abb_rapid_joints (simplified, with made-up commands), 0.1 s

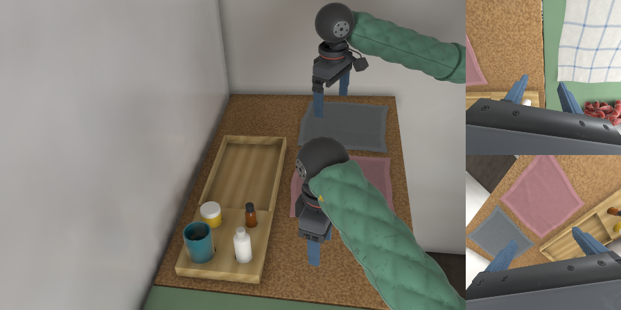R joints 51 1 -45 83 38 -117 52, 815 124 256, 1 -1 -100, 0 100 -1, 110. L joints 12 60 -15 115 62 -100 42, 619 494 178, 1 0 -100, -23 97 -1, 60. Torso joints 825. Base. Camera 295 1035 875, 56 -58 -59, -76 -64 -10
T_ROB_R: MoveAbsJ [51.1,0.9,-45.2,83.3,37.9,-117.2,51.8], v10, fine, tool0;
T_ROB_R: g_MoveTo 110.0;
T_ROB_L: MoveAbsJ [11.7,59.9,-15.1,114.8,61.9,-99.6,42.3], v10, fine, tool0;
T_ROB_L: g_MoveTo 59.8;
Set_torso [825.2];
Set_base [0.0,0.0,0.0];

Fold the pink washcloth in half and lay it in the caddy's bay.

T_ROB_R: MoveAbsJ [51.4,1.4,-44.7,80.5,38.4,-115.3,49.9], v300, fine, tool0;
T_ROB_L: MoveAbsJ [14.9,57.7,-17.7,112.8,60.5,-101.4,42.2], v300, fine, tool0;
Set_base [-35.6,25.6,0.0];
